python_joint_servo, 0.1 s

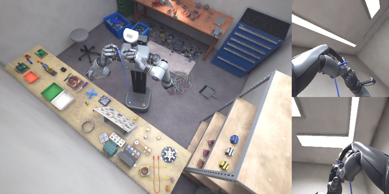R joints 77 42 -23 99 16 16 104, 426 4 912, -18 97 17, 15 -15 98, 0, tips 17 34 107, 25 56 109, 6 45 64, -14 43 57. L joints 83 45 -1 87 140 -53 -25, 437 43 891, -12 -97 -22, 15 20 -97, 5, tips 24 -32 124, 25 -68 125, 6 -40 65, -13 -37 59. Torso joints 732. Base. Camera 981 244 1517, -43 -5 -90, -17 99 2
right.servo_j([1.338, 0.732, -0.408, 1.731, 0.274, 0.283, 1.823])
right.gripper.move(0.000)
right.move_thumb(0.017, 0.034, 0.107)
right.move_index(0.025, 0.056, 0.109)
right.move_middle(0.006, 0.045, 0.064)
right.move_ring(-0.014, 0.043, 0.057)
left.servo_j([1.448, 0.781, -0.010, 1.510, 2.438, -0.930, -0.430])
left.gripper.move(0.005)
left.move_thumb(0.024, -0.032, 0.124)
left.move_index(0.025, -0.068, 0.125)
left.move_middle(0.006, -0.040, 0.065)
left.move_ring(-0.013, -0.037, 0.059)
torso.move(0.732)
base.move(0.000, 0.000, 0.000)

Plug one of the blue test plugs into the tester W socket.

right.move_thumb(0.018, 0.040, 0.104)
right.move_index(0.024, 0.049, 0.105)
right.move_ring(-0.013, 0.043, 0.057)
left.gripper.move(0.004)
left.move_index(0.026, -0.068, 0.125)
left.move_middle(0.006, -0.039, 0.065)
left.move_ring(-0.013, -0.037, 0.060)
